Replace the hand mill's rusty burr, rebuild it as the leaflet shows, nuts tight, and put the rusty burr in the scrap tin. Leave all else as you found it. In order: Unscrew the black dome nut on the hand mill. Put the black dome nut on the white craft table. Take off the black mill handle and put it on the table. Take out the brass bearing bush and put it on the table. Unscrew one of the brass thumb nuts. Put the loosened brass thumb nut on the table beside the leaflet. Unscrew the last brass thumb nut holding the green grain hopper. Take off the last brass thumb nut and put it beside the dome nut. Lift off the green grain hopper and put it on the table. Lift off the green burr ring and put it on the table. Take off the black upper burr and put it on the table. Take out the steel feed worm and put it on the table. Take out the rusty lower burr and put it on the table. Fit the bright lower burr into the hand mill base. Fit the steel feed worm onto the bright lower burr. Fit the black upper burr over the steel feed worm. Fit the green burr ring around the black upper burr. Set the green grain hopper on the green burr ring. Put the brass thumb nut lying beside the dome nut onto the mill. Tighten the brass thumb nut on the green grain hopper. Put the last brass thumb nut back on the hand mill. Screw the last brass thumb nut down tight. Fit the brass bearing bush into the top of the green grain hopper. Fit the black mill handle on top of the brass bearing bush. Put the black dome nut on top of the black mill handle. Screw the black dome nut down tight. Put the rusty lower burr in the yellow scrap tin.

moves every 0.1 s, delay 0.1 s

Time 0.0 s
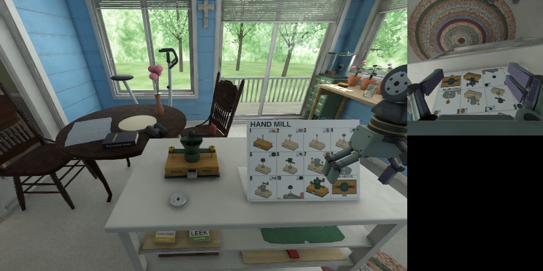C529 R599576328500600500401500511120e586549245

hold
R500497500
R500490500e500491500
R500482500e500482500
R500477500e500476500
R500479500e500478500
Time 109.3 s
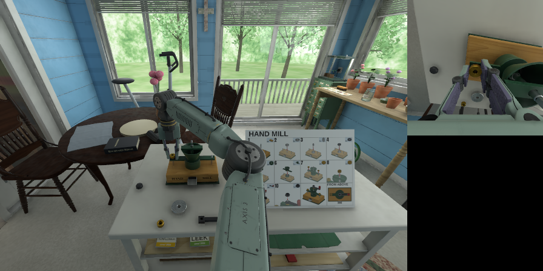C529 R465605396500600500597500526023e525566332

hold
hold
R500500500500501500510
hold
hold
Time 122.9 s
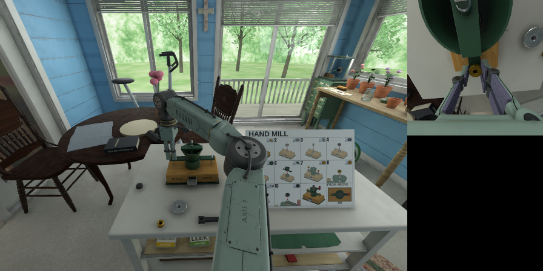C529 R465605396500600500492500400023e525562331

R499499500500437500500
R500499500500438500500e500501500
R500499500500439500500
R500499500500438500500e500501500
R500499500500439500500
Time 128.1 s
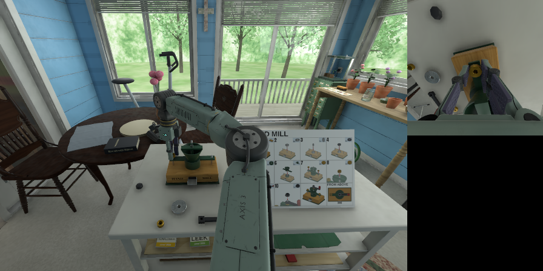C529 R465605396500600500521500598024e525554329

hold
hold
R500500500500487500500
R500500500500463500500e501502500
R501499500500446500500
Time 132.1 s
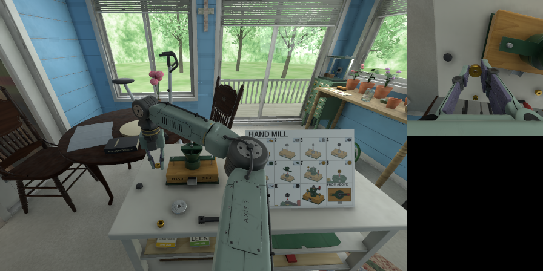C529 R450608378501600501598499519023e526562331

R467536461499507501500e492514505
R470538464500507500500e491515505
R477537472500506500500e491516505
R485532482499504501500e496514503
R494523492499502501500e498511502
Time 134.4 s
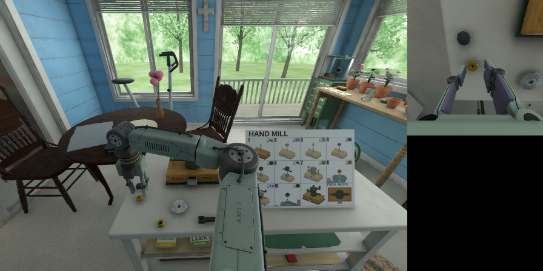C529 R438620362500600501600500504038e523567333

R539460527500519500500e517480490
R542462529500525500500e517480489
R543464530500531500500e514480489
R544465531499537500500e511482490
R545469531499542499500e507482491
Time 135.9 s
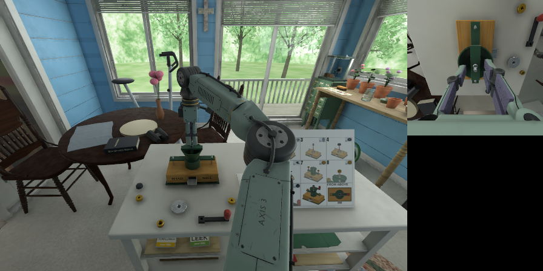C529 R487585397500600500503500400038e534548323

hold
R499509499
R498517499
R499520500
R500516500
R500512500
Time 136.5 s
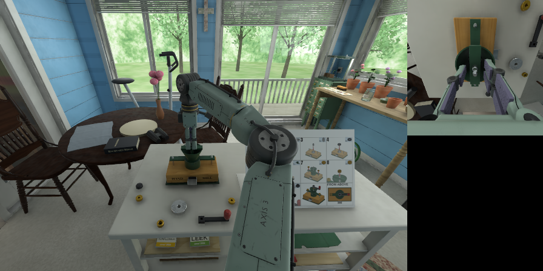C529 R487591396500600500503500400038e536551324

R500510500
R500506500
hold
hold
R500500500500500500462
hold
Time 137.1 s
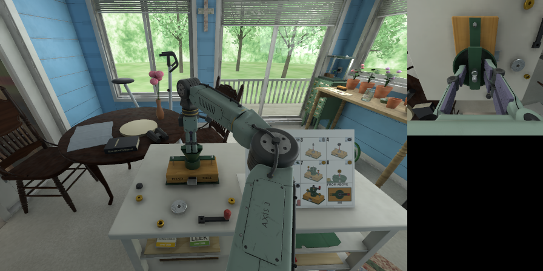C529 R487594396500600500503500400038e537553324

hold
hold
hold
hold
hold
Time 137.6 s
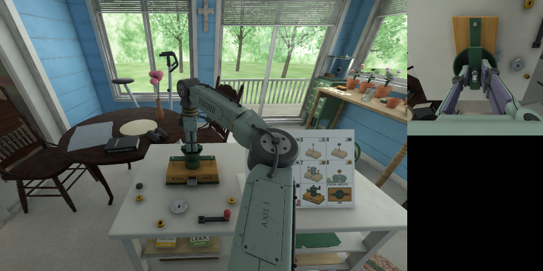C529 R487594396500600500503500400024e537553324

hold
R499497500
R499487500e495491499
R500474500e491485498
R500461500e488482497
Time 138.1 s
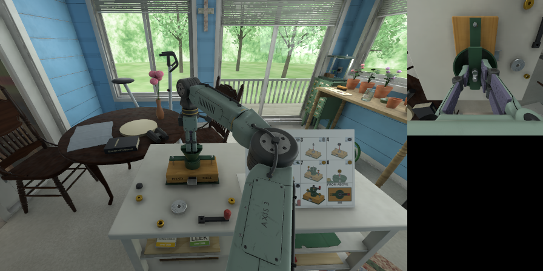C529 R487593396500600500503500400023e537552324

R500455499e485481498
R500453500e481480498
R500456500e480482498
R499463500500505500500e481485498
R495472500500511500500e481489499
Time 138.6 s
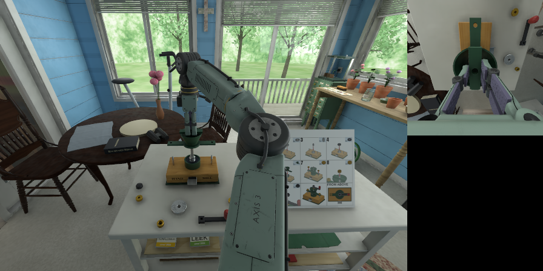C529 R487572396500600500504500400023e528543323

R484483501500520500500e478492501
R472494502500528499500e474496503
R460509503500537499500e474501505
R453522503501542500500
R452533503500541500500
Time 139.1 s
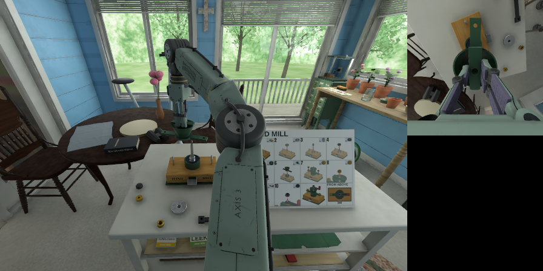C529 R476566397500600500464500407023e517539324

R453537503500538500500
R455541503500534500500e480516509
R458542502500529501500e482516508
R461544502500524501500e482518508
R464546502500520500500e482521508
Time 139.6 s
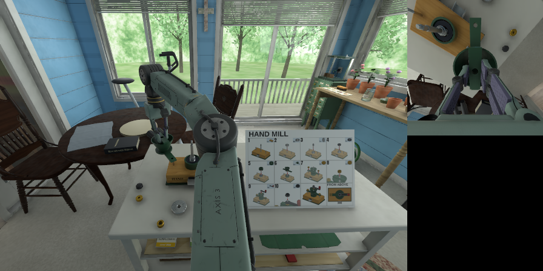C529 R453586399500600500415500447023e506547329

R469548502500515500500e484522508
R473550501500511500500e488523506
R482546501500507500500e494521505
R491536501e499517504
R497524500e502512503
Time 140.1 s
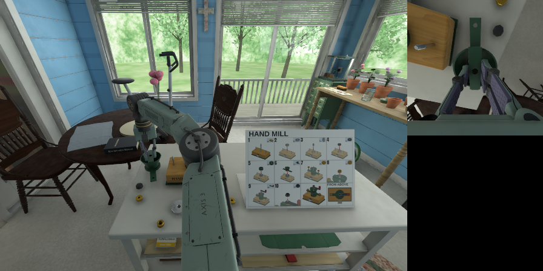C529 R438611399501600499405500470023e498558333

R499514500e503507501
R500505500e502502500
hold
hold
hold
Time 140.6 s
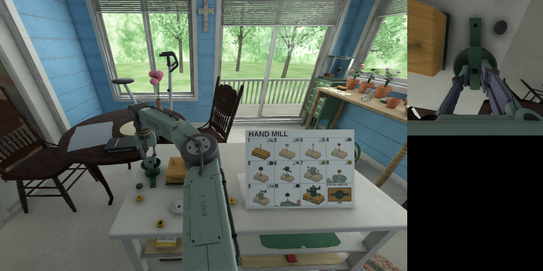C529 R437618400500600500404500470023e499562334

hold
R500502500500500500514
hold
hold
hold
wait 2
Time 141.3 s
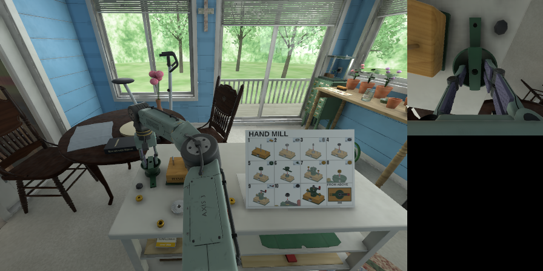C529 R437619400500600500404500470038e499562334

R500497500
R500491500
R500487500
R500486500
R500490500
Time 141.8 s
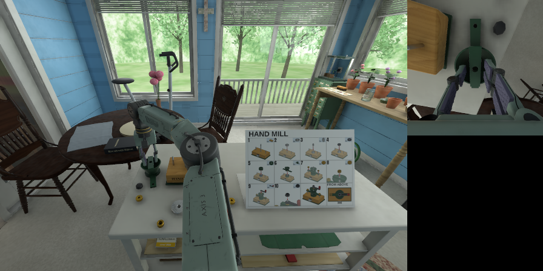C529 R437615400500600500404500470038e498561334

R500495500
hold
hold
R505492505502501501540
R512485511505501502540
R524480519509502503540
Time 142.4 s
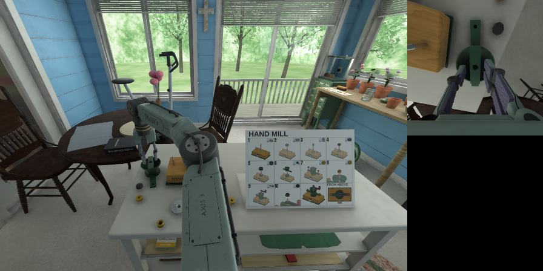C529 R438612400500600500404500471038e498560333

R534482524510502503540e531486495
R543483525512502503539
R548485521512502503500
R553487511513502503500
R552490499512502504500e567498481
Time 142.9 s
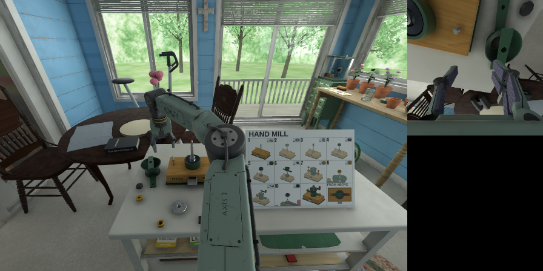C529 R456603411495598519403500474076e516553331

R553493486513502504500e574500473
R548497476512502503500e571508469
R542502469512502503500e565509465
R533506467511502503500
R522510474508501502500
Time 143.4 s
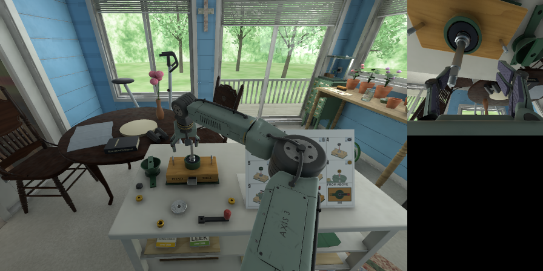C529 R479600405491592539403500477089e551554317

R513512482505501501500
R505509492
R502505497500500500500
R500501500
hold
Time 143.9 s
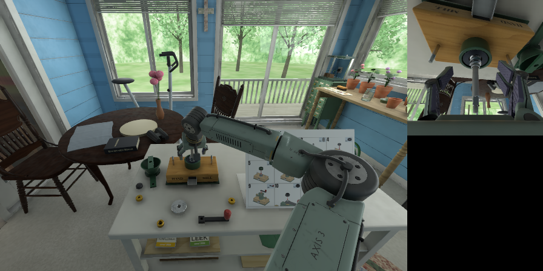C529 R487604396489586549402500479089e563556308

hold
hold
R500508500
R500516500
R500520500e502507501
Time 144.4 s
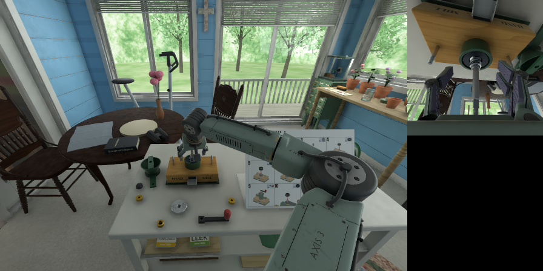C529 R487605396489587549402500479089e563557308

R500516500e501504501
R500512499
R500510500
R500507500
hold
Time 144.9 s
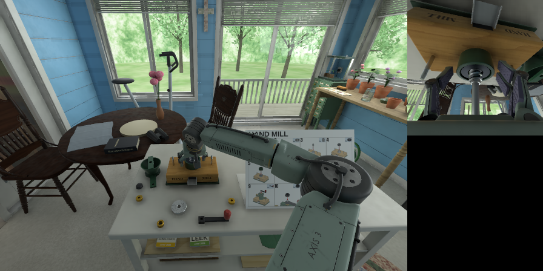C529 R487614396489587549402500479089e564560308

hold
hold
R500500500500500500460
R500500500500500500460
R500500500500500500460
R500500500500500500460
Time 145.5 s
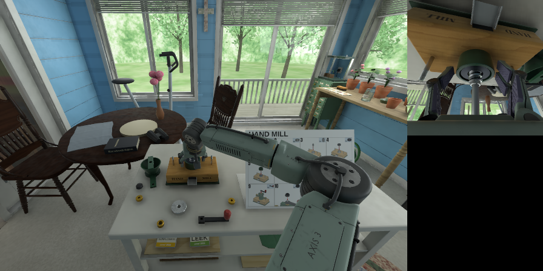C529 R487614396489587549402500479083e564561309

R500500500500500500460
R500500500500500500460
R500500500500500500490
R500500500500500500490
R500500500500500500490
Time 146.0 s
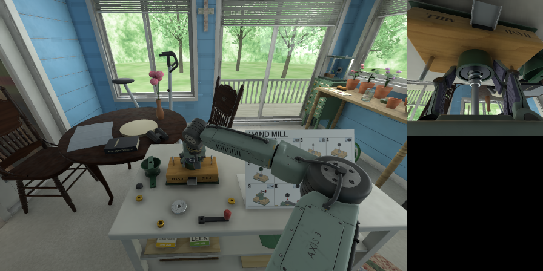C529 R487614396489587549402500479072e564561309

hold
R500493500
R500481500
R500467500e497483496
R500457499
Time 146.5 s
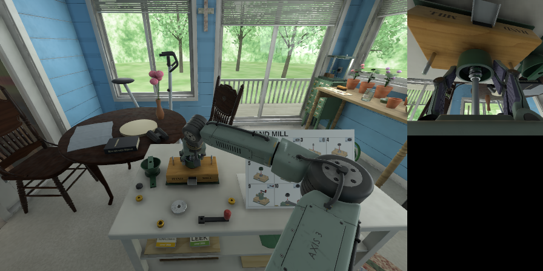C529 R487609395489587548402500479072e564560308

R501454500
R500452500e495491501
R500454500e494496504
R499454500e492493504
R501459497e494497504
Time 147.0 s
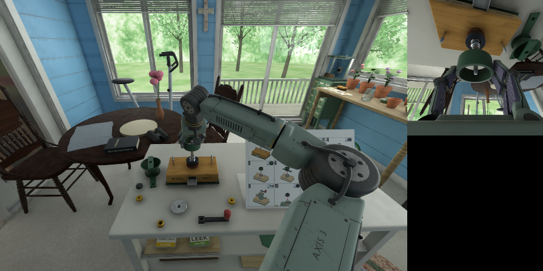C529 R487586395489587548402500479072e561553308

R504464492e498498501
R509479483e509501492
R516499472e521504481
R520521464e531513473
R522535461500499500500e534520469
